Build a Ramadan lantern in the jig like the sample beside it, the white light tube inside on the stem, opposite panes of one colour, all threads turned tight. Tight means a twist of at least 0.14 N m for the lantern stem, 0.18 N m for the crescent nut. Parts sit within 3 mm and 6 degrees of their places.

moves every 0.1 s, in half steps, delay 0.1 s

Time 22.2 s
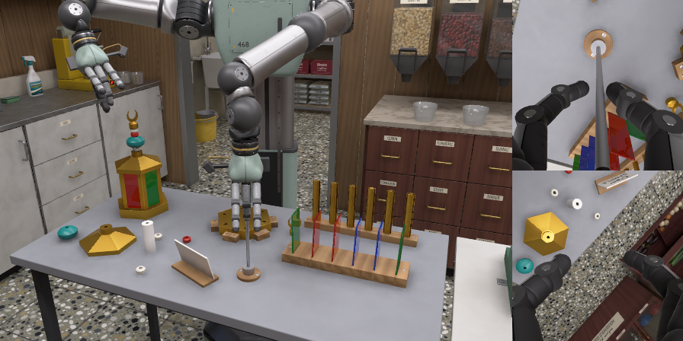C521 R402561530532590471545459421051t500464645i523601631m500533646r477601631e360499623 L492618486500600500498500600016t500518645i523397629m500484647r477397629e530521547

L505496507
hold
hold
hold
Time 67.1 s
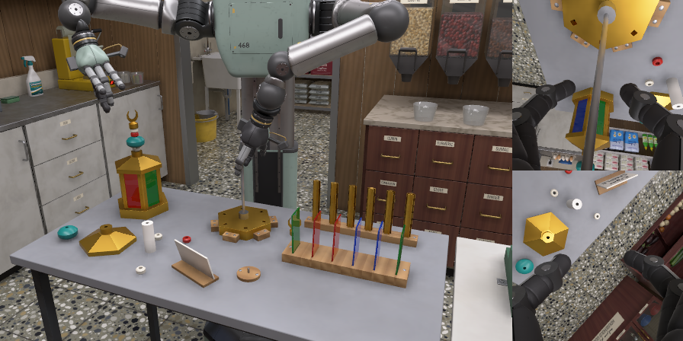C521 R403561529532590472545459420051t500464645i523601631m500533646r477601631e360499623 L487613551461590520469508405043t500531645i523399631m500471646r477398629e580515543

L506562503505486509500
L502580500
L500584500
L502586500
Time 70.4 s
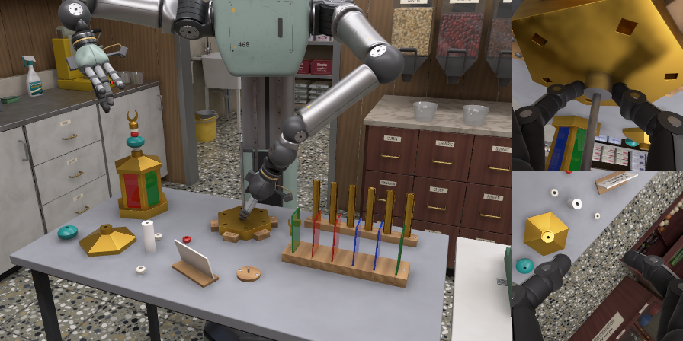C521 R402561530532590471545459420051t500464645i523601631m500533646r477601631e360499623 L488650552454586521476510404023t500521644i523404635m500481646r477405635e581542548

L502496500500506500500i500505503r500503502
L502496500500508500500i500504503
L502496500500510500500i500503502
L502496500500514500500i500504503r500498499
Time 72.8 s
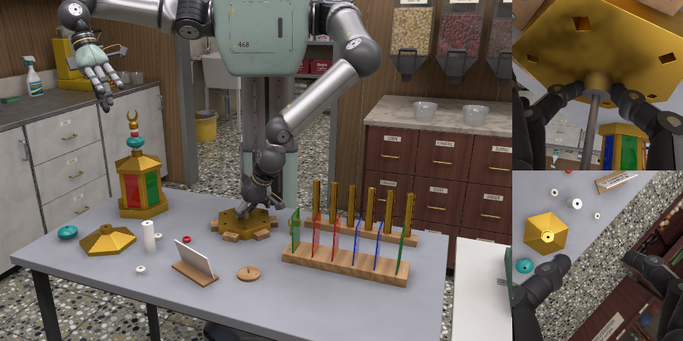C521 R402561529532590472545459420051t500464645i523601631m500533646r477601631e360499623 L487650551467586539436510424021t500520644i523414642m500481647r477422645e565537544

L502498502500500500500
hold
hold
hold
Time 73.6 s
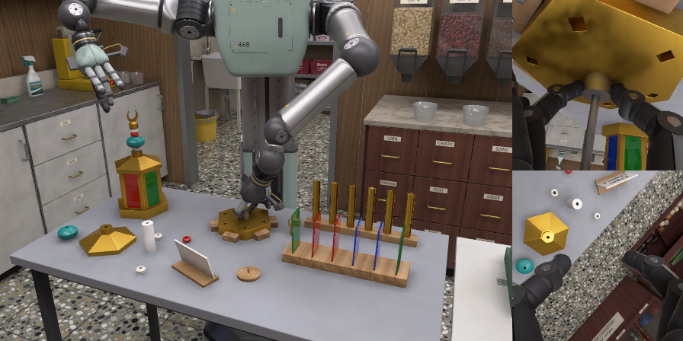C521 R403561529532590471545459420051t500464645i523601631m500533646r477601631e360499623 L487650551468586539433509426021t500519644i523414642m500481647r477422645e564536544

L502496502500514500500
L502498502500510500500m500535480
hold
hold
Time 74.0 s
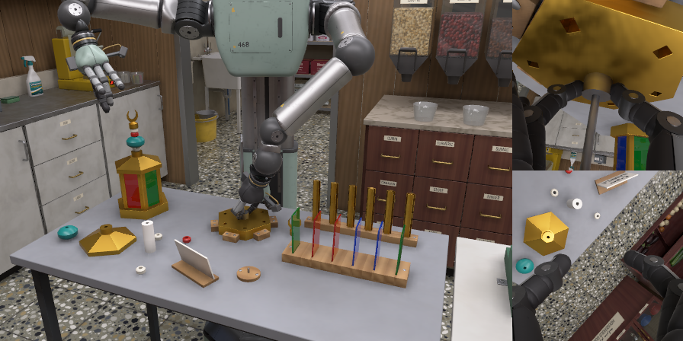C521 R402561529532590472545459420051t500464645i523601631m500533646r477601631e360499623 L487650551471586542428509431021t500519644i523414642m500481647r477422645e561535544

R508516499502502502500 Lt500485495i500498499m500528487
R515542496505506505500 Lt500495499i500499500m500510497
R522574491509512510500 Lt500501500m500499500
R531598485512514512500 Li500501500
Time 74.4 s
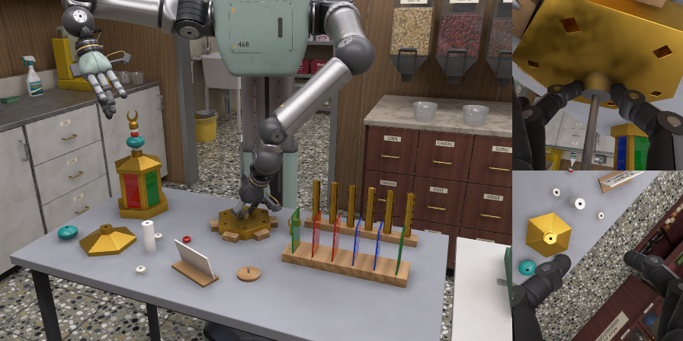C521 R404568529529592473543462418051t500464645i523601631m500533646r477601631e360499621 L487650551471586542428509431023t500520644i523414642m500480648r477422645e561535544

R537612482514516514500 Lt500501500
R540614478514518514500 Lm500500499
R544616479514518514500 Lt500503500i500496497m500498500r500498499
R544616479514518512500 L504496501t500508500i500494496m500493499r500491495
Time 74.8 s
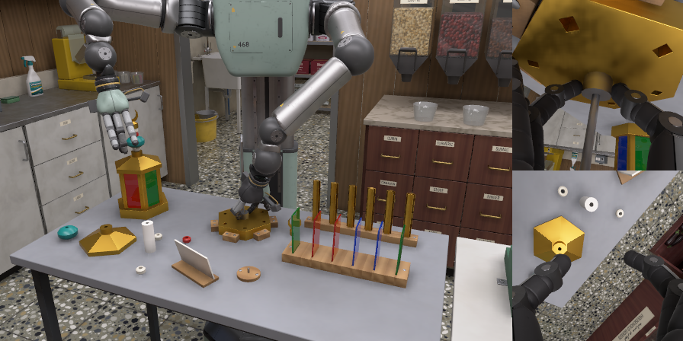C521 R412593524516597481536476410051t500464645i523601631m500533646r477601631e366499605 L487650551472586542428509432026t500522644i523419645m500478647r477422645e561535544

R540618478514518512500 L510484491t500513500i500488492m500491499r500486492
R535618482516518513500 L518466479t500510500i500482487m500494499r500486492
R533614483514516511500 L535444461t500504501i500484489r500487491
R527604486513514510500e569554424 L551424450498496500500i500489492r500489492
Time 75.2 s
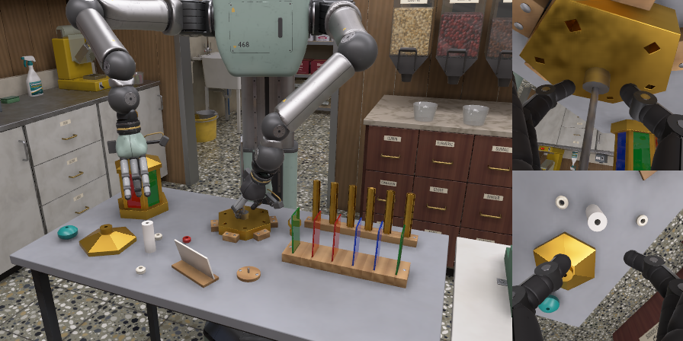C521 R420620520505599491525490404051t500464645i523601631m500533646r477601631e378507583 L490645547472586542428509432045t500532644i523410639m500470646r477408637e562533543

R517576493509510508500e555542450 L566412454494488501500r500492493
R510548500e531530473 L581404467489482504500i500496496
R503522505 L589402476489478504500i500495495
L591402479489478504500r500496496
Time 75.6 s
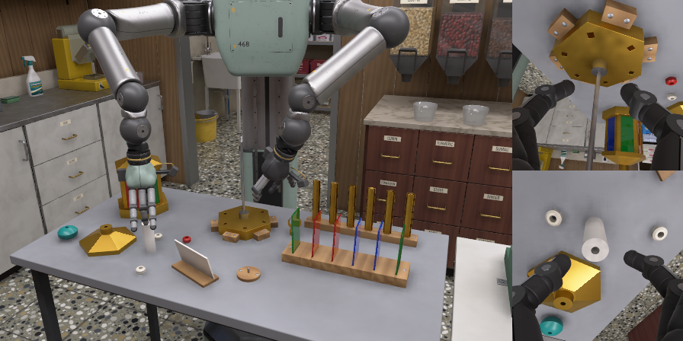C521 R423635518501600497519497402051t500464645i523601631m500533646r477601631e389517572 L505626537466588533435504424045t500532645i523402633m500470646r477401632e580518543

L591406475488478502500i500496497r500496496
L594412471488478502500e602442555
L598418470488478502500
L603422466488478500500
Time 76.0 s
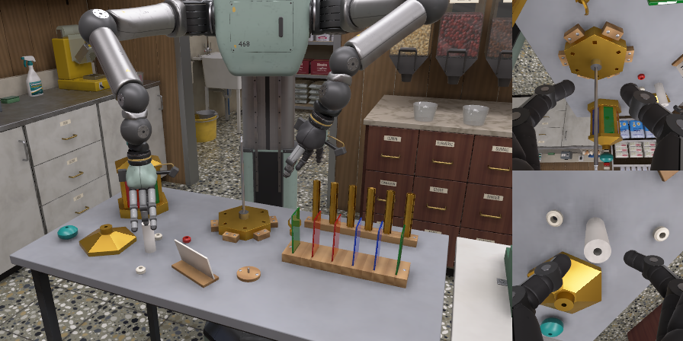C521 R423635518501600496519496402051t500464645i523601631m500533646r477601631e389517572 L525606531460590518449495414044t500532645i523397629m500470646r477402633e606505554

L607428469488478500500
L605426469488478500500r500496496
L605424469488476500500
L600422470488478498500
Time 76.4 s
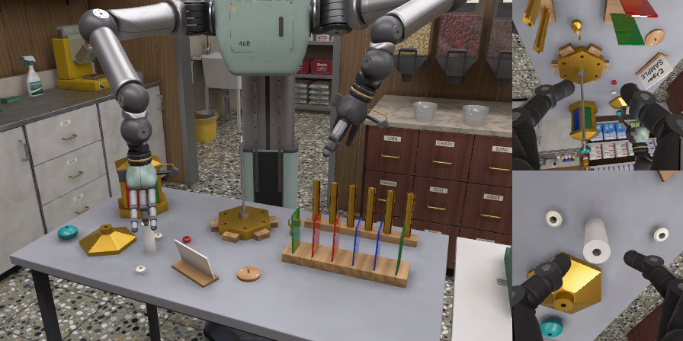C521 R423635518501600496520496402051t500464645i523601631m500533646r477601631e389517572 L548590523458591502465486408044t500532645i523397629m500470646r477402633e626499572

L596422471488478498500e540488565
L594418471488478498500r500496496
L590416472488478496500
L581422475488480496500
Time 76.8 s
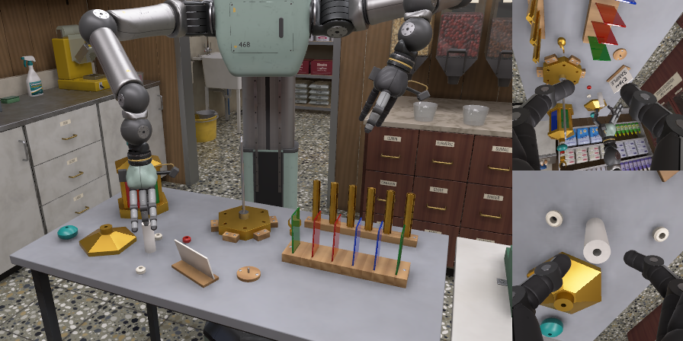C521 R423635518501600496520496402051t500464645i523601631m500533646r477601631e389517572 L569573516459590487480477405044t500532645i523397629m500470646r477402633e637498589

L562442480490484496500
L538462488494490497500r500496496
L517480495
hold
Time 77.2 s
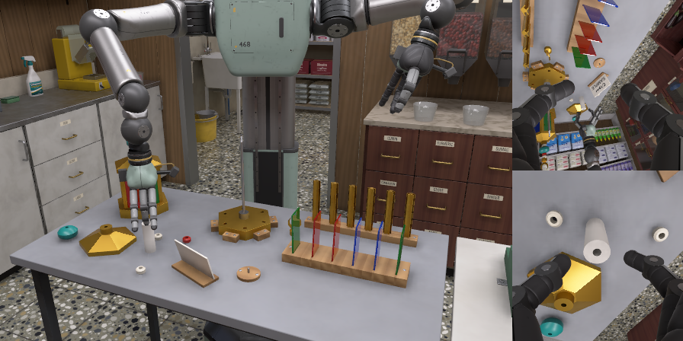C521 R423635518501600496520496402051t500464645i523601631m500533646r477601631e389517572 L582562512463590478490472405044t500532645i523397629m500470646r477403634e640499596

hold
hold
Lr500496497
hold
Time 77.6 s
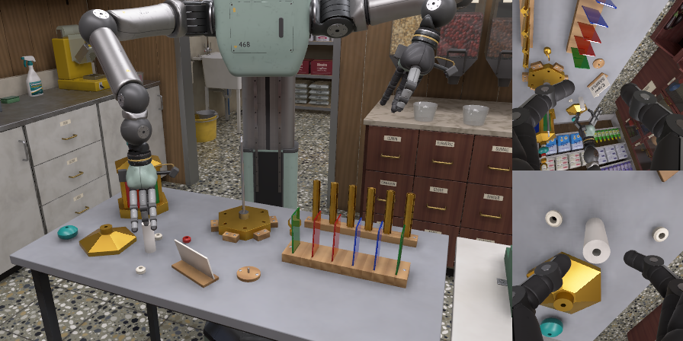C521 R423635518501600496520496402051t500464645i523601631m500533646r477601631e389517572 L582562512463590478490472405044t500532645i523397629m500470646r477403634e640498596

L497498504
L495498505r500496496
hold
Lr500496497
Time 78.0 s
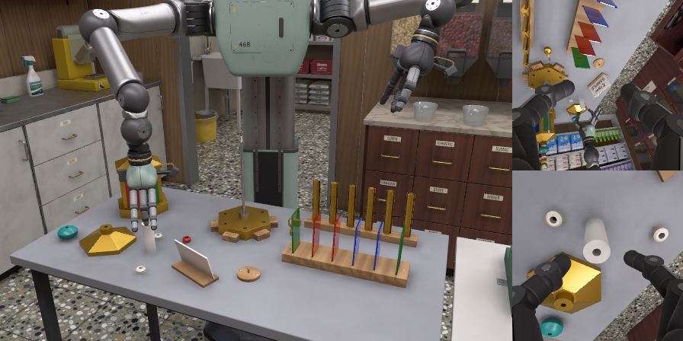C521 R423635518501600496520496402051t500464645i523601631m500533646r477601631e389517572 L581562512463590478490472405044t500532645i523397629m500470646r477400632e640498596

Lr500497498
Lr500497497
R500508502t500503500i500502498m500497500r500502498
R500528502t500505500m500496500 Lr500498498
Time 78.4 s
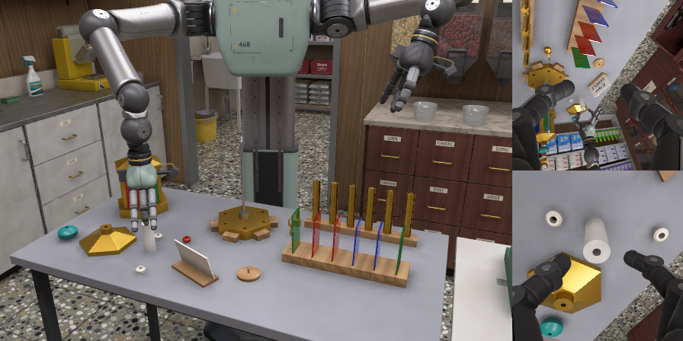C521 R423635518501600496520496402051t500464645i523601631m500533646r477601631e389517572 L581562512463590478490472405044t500532645i523397629m500470646r477399631e641499596

R499536504 L498498502
R497530504t500505500m500496500
R498518502t500505500m500496500
Rt500505500m500496500
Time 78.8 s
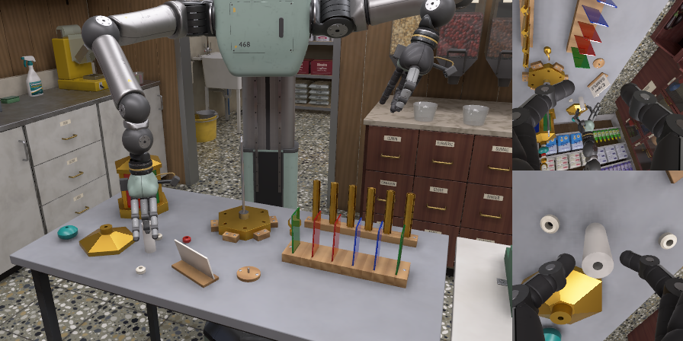C521 R423642518501600496520496402042t500469645i523600631m500529646r477600631e391521571 L581562512463590478490472405044t500532645i523397629m500470646r477399631e640498596

R499500504t500505500m500496501
Rt500505500m500496501
Rt500505500m500496500
Rt500505500m500495500
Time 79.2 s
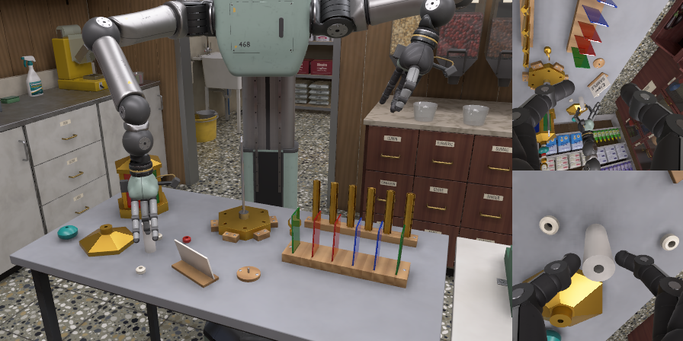C521 R423643519501600496520496402030t500475645i523600631m500524647r477600631e391522571 L581562512463590478490472405044t500532645i523397629m500470646r477399631e640498596

Rt500505500m500494500
Rt500505500m500495500
Rt500504499i500502498m500494498r500502498
Rt500512495i500499500m500481492r500499500
Rt500520491i500496503m500469485r500496503
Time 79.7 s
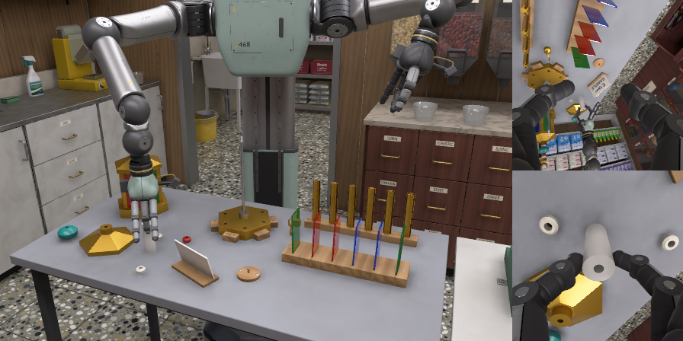C521 R423643518501600496520496402024t500479645i523600632m500520647r477600632e391522571 L581562512463590478490472405044t500532645i523397629m500470646r477399631e640498596

Rt500522490i500494504m500467483r500494504
R502488502t500522490i500495503m500466483r500495503
R503470505i500497502r500497502
R516450513500492500500
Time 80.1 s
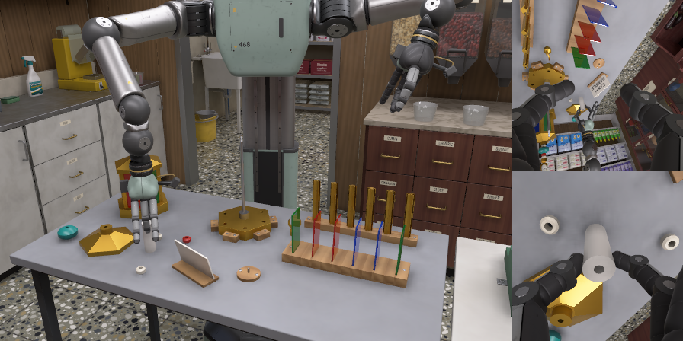C521 R423641519501600496520496402021t500480644i523589640m500519646r477589640e390521571 L581562512463590478490472405044t500532645i523397629m500470646r477399631e640498596

R540436529500476500500i500501499r500501499e496456501
R564430543500464500500e505448497
R577426551500456500500
R582422554500452500500
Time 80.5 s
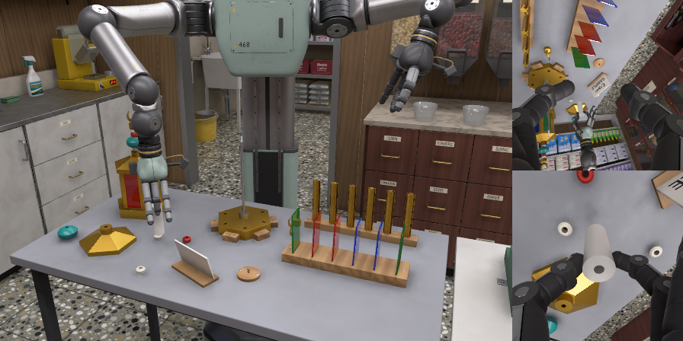C521 R431630524501600496534496406021t500480644i523585642m500519646r477585642e389513572 L581562512463590478490472405044t500532645i523397629m500470646r477399631e640499596

R581418552502452500500
R575414549502452500500
R570408544500450500500e526440492
R564402539500450500500e529434495
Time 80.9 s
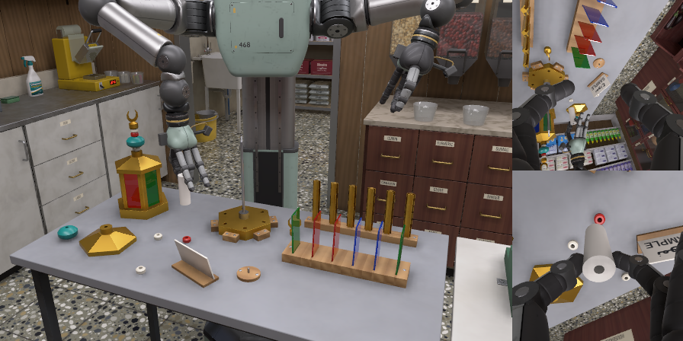C521 R449612535502600497566496425021t500480644i523584643m500519646r477584643e392502571 L581562512463590478490472405044t500532645i523397629m500470646r477399631e640499596

R559396534502452500500e529432499
R556394530502454500500e528434503
R556394528500454500500e532432505
R562400531500452500500e540436505
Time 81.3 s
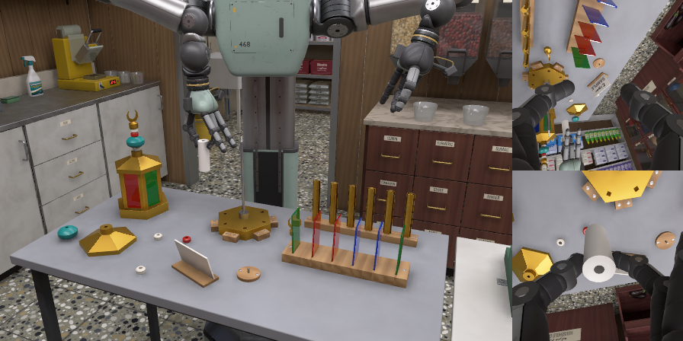C521 R462590542503600498589496454021t500480644i523584643m500519646r477584643e397487571 L581562512463590478490472405044t500532645i523397629m500470646r477399631e640498596

R571410534502452500500e553442499
R577424535502454500500e558450495
R574442531500462500500e558460493
R557468524500472500500
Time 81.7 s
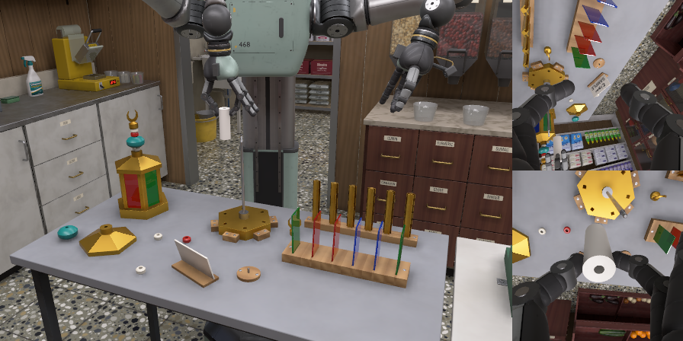C521 R478570549503600499599497488021t500480644i523584643m500519646r477584643e408474572 L581562512463590478490472405044t500532645i523397629m500470646r477399631e640498596

R530494513502484498500
R509506508
R499506504
hold
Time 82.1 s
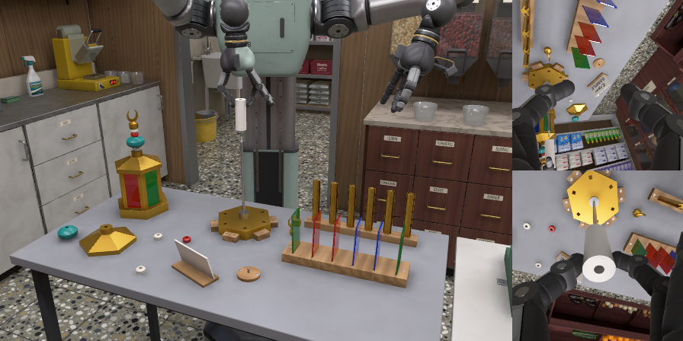C521 R487567552503600501600497502021t500480644i523584643m500519646r477584643e414471570 L582562512463590478490472405044t500532645i523397629m500470646r477399631e640498596

hold
hold
R500506502498500498500
R498514500
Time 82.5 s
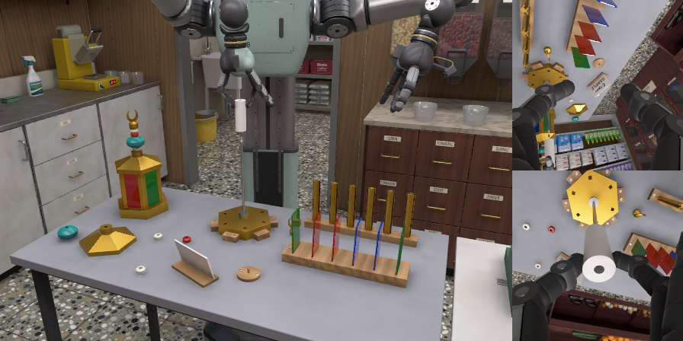C521 R487567552504600501600496501021t500480644i523584643m500519646r477584643e414472570 L581562512463590478490472405044t500532645i523397629m500470646r477399631e640499596

R496510501498500498500
R496502501
hold
hold
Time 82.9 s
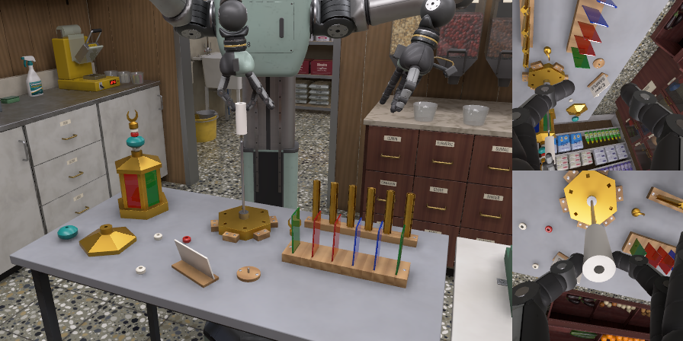C521 R487569551505600500600495502021t500480644i523584643m500519646r477584643e413473569 L581562512463590478490472404044t500532645i523397629m500470646r477399631e640498596

hold
hold
hold
R494500501
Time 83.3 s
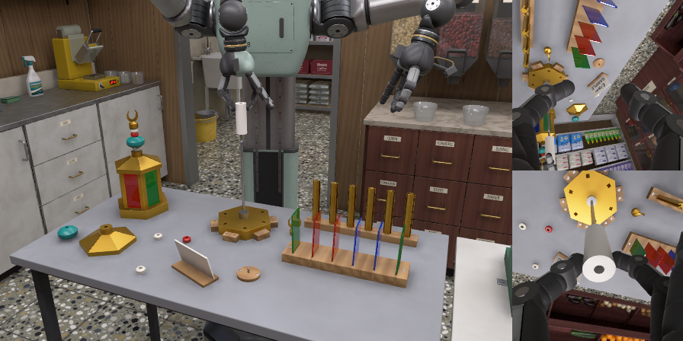C521 R487569552505600500600495502021t500480644i523584643m500519646r477584643e413473569 L581562512463590478490472405044t500532645i523397629m500470646r477399631e640499596

hold
hold
hold
hold
R499498506
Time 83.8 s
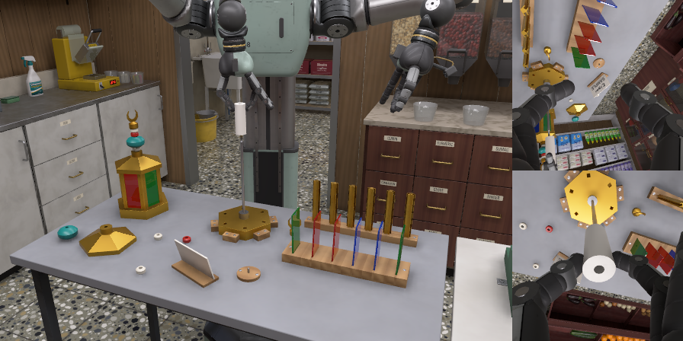C521 R486570551505600500600495502021t500480644i523584643m500519646r477584643e413473570 L581562512463590478490472405044t500532645i523397629m500470646r477399631e640498596

R499498508502500500500
R499498508
hold
hold
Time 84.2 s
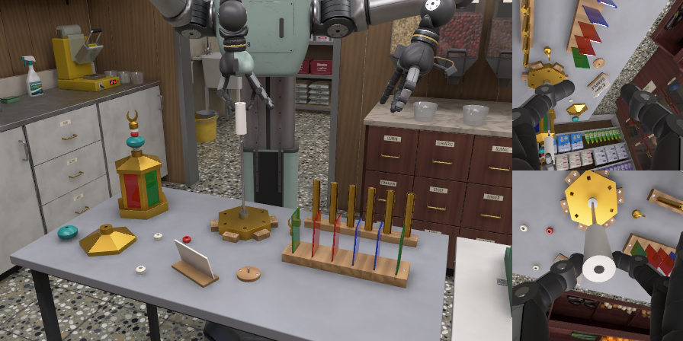C521 R486569552505600501600495502021t500480644i523584643m500519646r477584643e413473569 L581562512463590478490472405044t500532645i523397629m500470646r477399631e640498596

hold
R498498500
R496498497498500498500
hold
hold
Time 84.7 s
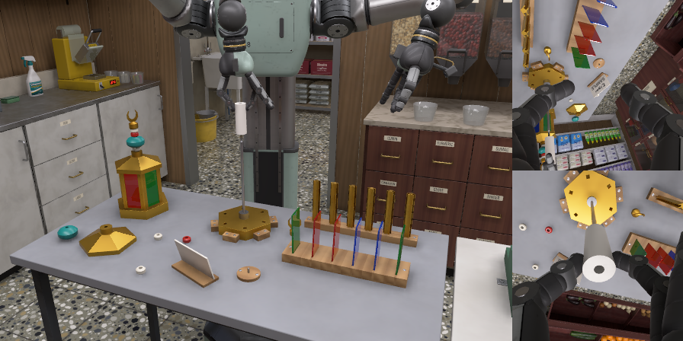C521 R486569552506600500600494501021t500480644i523584643m500519646r477584643e413473570 L581562512463590478490472405044t500532645i523397629m500470646r477399631e640498596

hold
hold
R499500504
R499502504
R499504504500500502500
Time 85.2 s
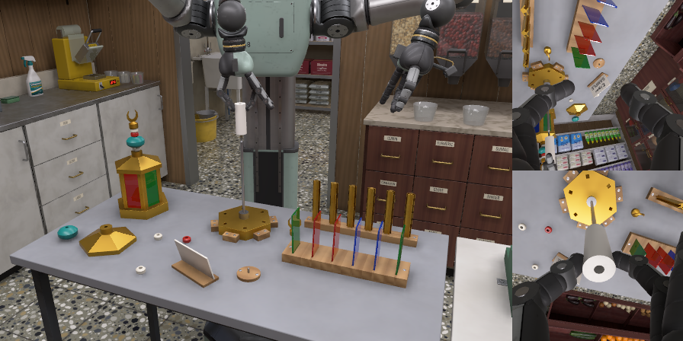C521 R486570552506600500600494502021t500480644i523584643m500519646r477584643e412474570 L581562512463590478490472405044t500532645i523397629m500470646r477399631e640498596

R499506504
R497508504500500500500
R497510504
R497510504
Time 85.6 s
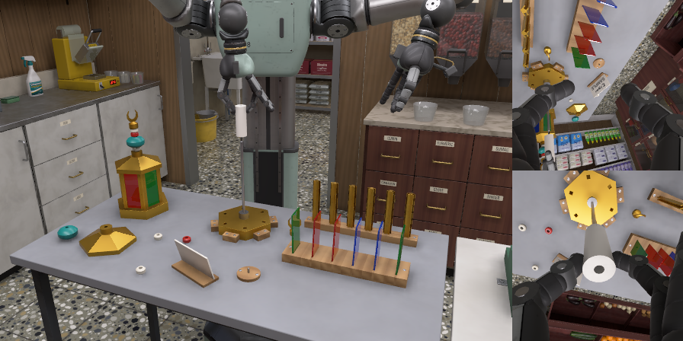C521 R487571552505600500600495502021t500480644i523584643m500519646r477584643e413474569 L581562512463590478490472405044t500532645i523397629m500470646r477399631e640498596

R497508504
R498508502
R498508502
R498508502
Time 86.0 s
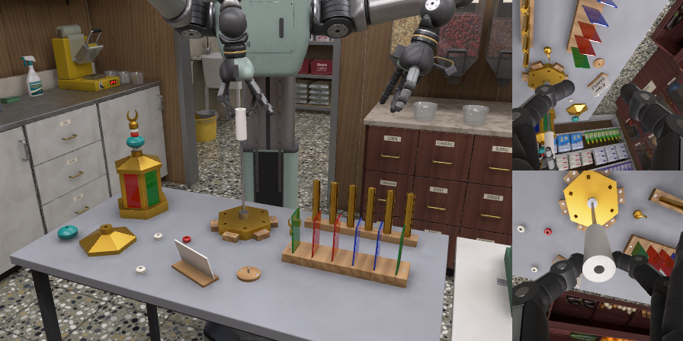C521 R486574552505600500600495502021t500480644i523584643m500519646r477584643e413476568 L581562512463590478490472405044t500532645i523397629m500470646r477399631e640498596

R499510504
R499510504
R497508504
R498506502
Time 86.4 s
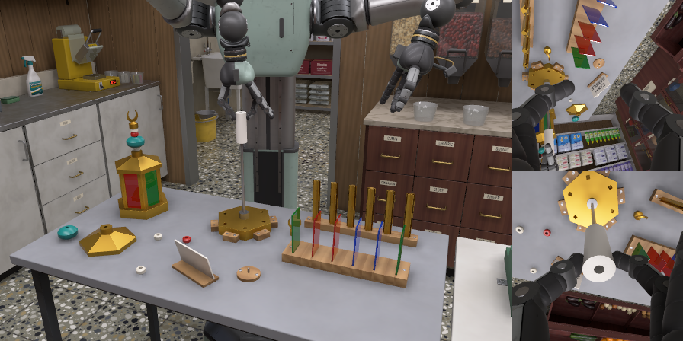C521 R487576552505600500600495502021t500480644i523584643m500519646r477584643e414477567 L581562512463590478490472405044t500532645i523397629m500470646r477399631e640498596

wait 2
R497498504
hold
R497510504t500516494m500473488
R498530502t500513496m500478491e508512489
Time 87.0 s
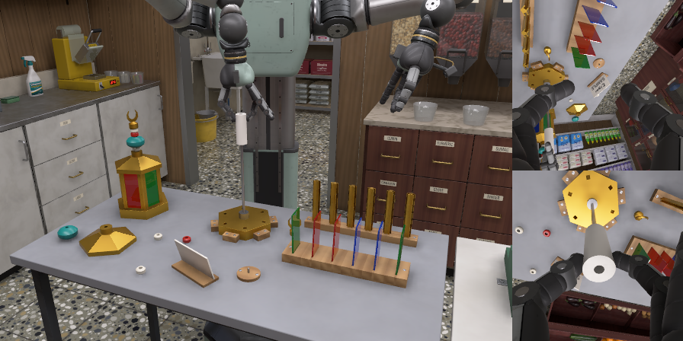C521 R487577552505600500600495502021t500480644i523584643m500519646r477584643e414478567 L581562512463590478490472405044t500532645i523397629m500470646r477399631e640498596

R498550502t500510497m500481493
R498564502t500509497m500484494
R497568504496500499500t500508497m500486495
R497558506490500500500t500507498m500488496
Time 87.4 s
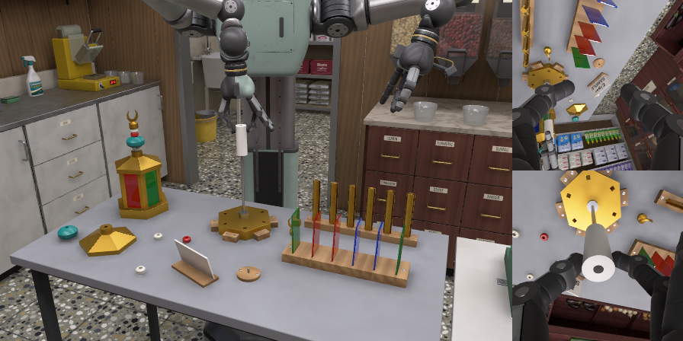C521 R486587552505600500600495502022t500479645i523584643m500519646r477584643e415483563 L581562512463590478490472405044t500532645i523397629m500470646r477399631e640498596

R499540508478500500500t500507498m500489496
R499526508466502498500t500506498m500490497e519504493
R499518508460502499500
R497514508460502499500
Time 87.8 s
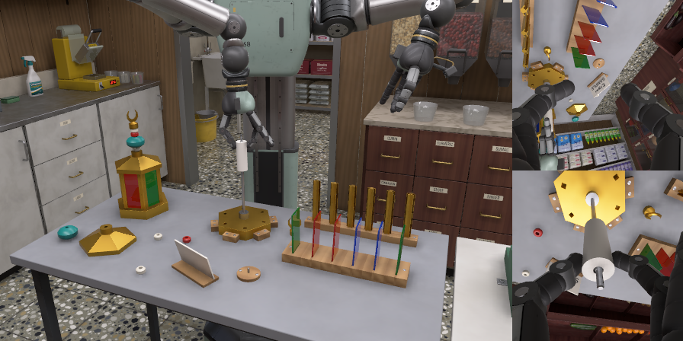C521 R486597552505599485600495502023t500479645i523584643m500520646r477584643e418488561 L581562512463590478490472405044t500532645i523397629m500470646r477399631e640498596

R497514508460502499500m500491497
R497516506458502499500i500506496r500506496
R499524506464502500500
R499538504476502500500t500505499
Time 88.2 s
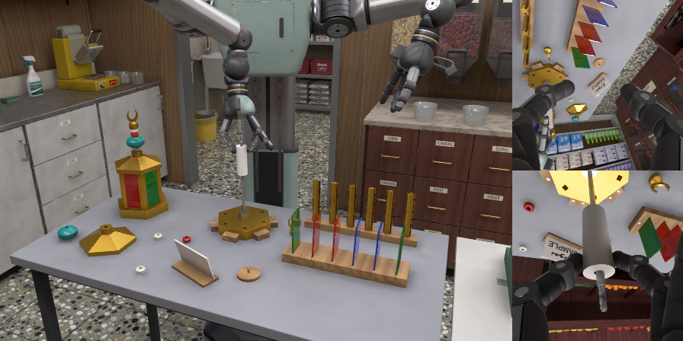C521 R486601553505590456600495502023t500479645i523584643m500520647r477584643e431490557 L581562512463590478490472405044t500532645i523397629m500470646r477399631e640498596

R497554504488500500500
R495568503i500505497r500505497e527564486
R496574501e512562490
R498576502e508566491
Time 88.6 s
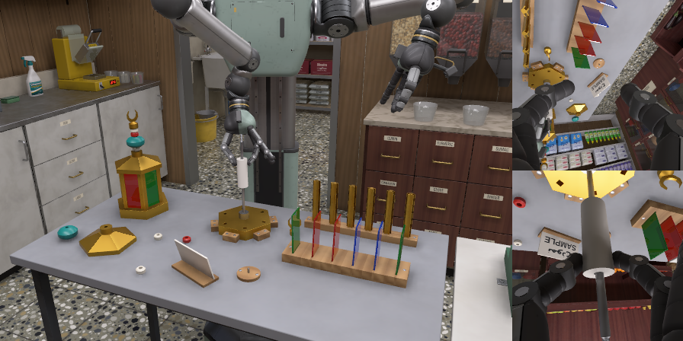C521 R487612553505584446600495502023t500479645i523586642m500520646r477586642e444501553 L581562512463590478490472405044t500532645i523397629m500470646r477399631e640498596

R498568502e491568492
R498556502e474566498
R498536502e470550499
R496516501e480524501
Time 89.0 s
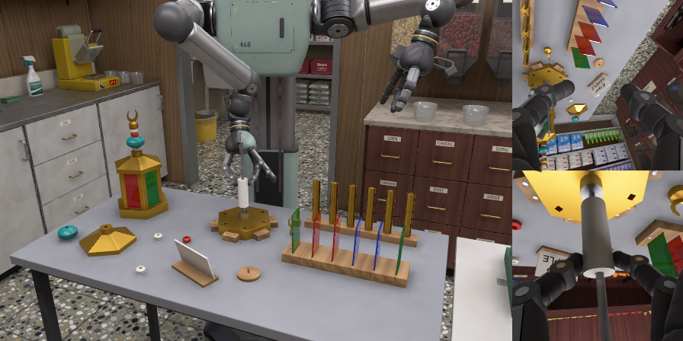C521 R487627553505584446600495502023t500479645i523590639m500520646r477590639e443515552 L581562512463590478490472405044t500532645i523397629m500470646r477399631e640498596

Re492504501
R498498502
hold
R498500502t500508497m500486495
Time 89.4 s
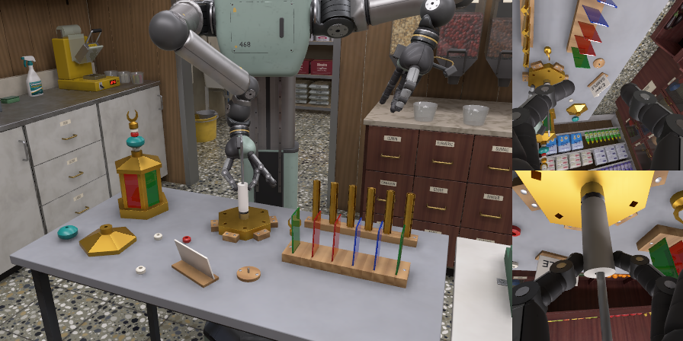C521 R486629553505584446600495502023t500479645i523590639m500520646r477590639e441519552 L581562512463590478490472405044t500532645i523397629m500470646r477399631e640498596

R498504502t500509497m500484495e486514502
R498506502i500499500r500499500e479522503
R498508502i500499501r500499501e479522503
R498508502i500499501r500499501e485518504
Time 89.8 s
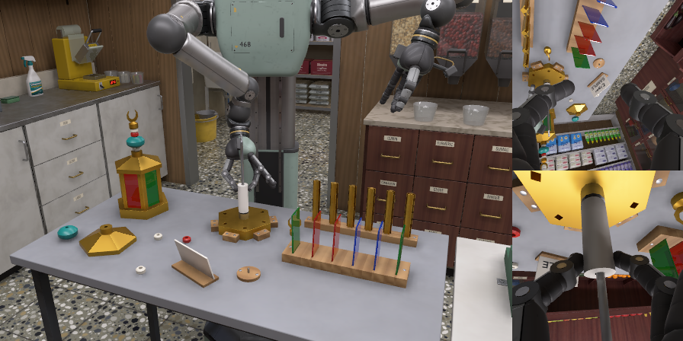C521 R486630553505584446600495502023t500480645i523590640m500520646r477590640e438521553 L581562512463590478490472405044t500532645i523397629m500470646r477399631e640498596

R498508502i500496502r500496502
R498508502i500499501r500499501
R498498502
hold
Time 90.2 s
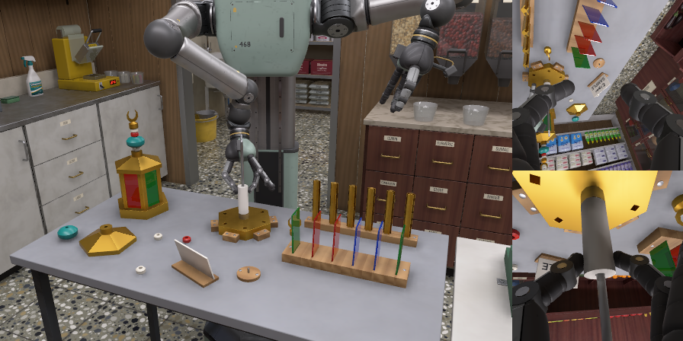C521 R486631553505584446600495502022t500480644i523585643m500520646r477585643e437524553 L581562513463590478490472405044t500532645i523397629m500470646r477399631e640498596

hold
hold
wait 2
Rt500505498m500491497 Lt500496500m500503500r500498498
Rt500501500i500501500m500499500r500501500 L495500503t500495500m500504500
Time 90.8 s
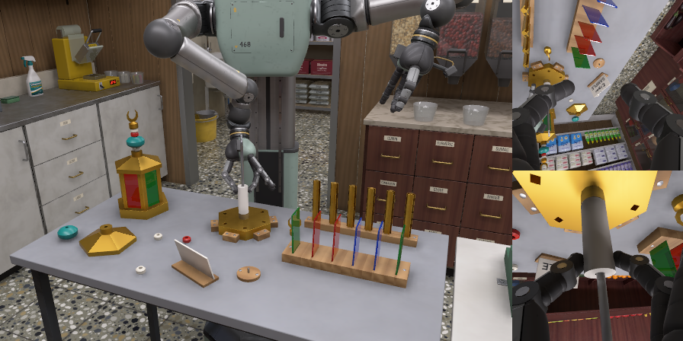C521 R486631553505584446600495502023t500480645i523587641m500520647r477587641e436524553 L581562512463590478490472405044t500532645i523397629m500470646r477399631e640498596

Rt500499500m500501500 L488508510501504496500t500495500m500504500
R499496504 L479522519504510490500t500499500m500501500r500498498
R497484516t500499500i500500501m500500499r500500501 L464542533507518485500t500494498i500501501m500508498r500499499
R497468530t500498500m500501500e525486496 L450558544508524479500t500498500i500501500m500501501r500498498
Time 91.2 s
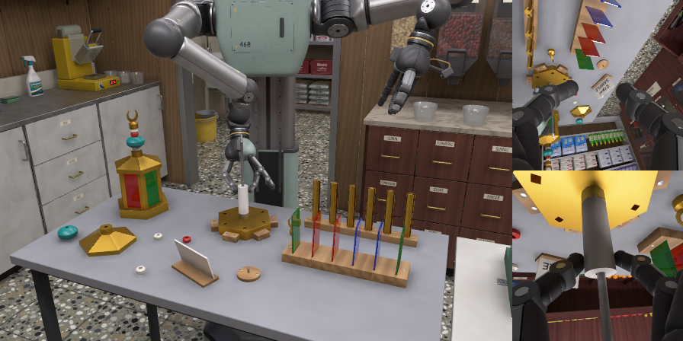C521 R486631553505584446600495502026t500479645i523587641m500522647r477587641e437523553 L579564514465592480485474405036t500527645i523397629m500473646r477399631e640498594

R496450548t500495500m500504500e572454496 L438568555506528475500t500498500m500501500
R495432554500502498500t500491500i500507495m500507500r500507495e606410499 L433572562507530471500t500492499i500501501m500509498r500499499
R497410532507514497500t500489500i500510493m500510500r500510493e571368510 L430572565505532470500t500501500i500498498m500500501r500496496
R498394502515526496500t500489500i500508494m500509500r500508494e497342520 L428572565503532470500t500502500i500496496m500498501r500496496
